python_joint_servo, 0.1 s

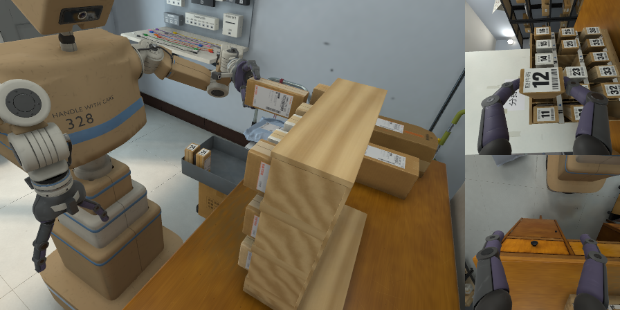R joints 125 42 -105 121 -84 22 76, 349 -279 406, 0 0 -100, 0 100 0, 126, tips 0 -74 146, 0 74 147. L joints 56 45 -15 120 -50 -14 86, 521 166 643, 71 -71 0, 0 1 -100, 60, tips 0 38 145, 0 -39 146. Torso joints 360. Base. Camera 787 -456 915, -36 73 -58, 86 50 8
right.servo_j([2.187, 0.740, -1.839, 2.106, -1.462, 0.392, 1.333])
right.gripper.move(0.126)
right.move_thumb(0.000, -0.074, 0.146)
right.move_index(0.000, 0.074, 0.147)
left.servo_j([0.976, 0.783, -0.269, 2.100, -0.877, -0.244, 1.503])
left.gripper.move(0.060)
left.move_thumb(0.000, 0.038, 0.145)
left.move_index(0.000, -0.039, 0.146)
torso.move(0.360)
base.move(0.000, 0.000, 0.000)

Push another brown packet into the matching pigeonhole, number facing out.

left.servo_j([1.022, 0.716, -0.315, 1.940, -0.846, -0.225, 1.376])
left.gripper.move(0.045)
left.move_thumb(0.000, 0.005, 0.135)
left.move_index(0.000, 0.009, 0.128)
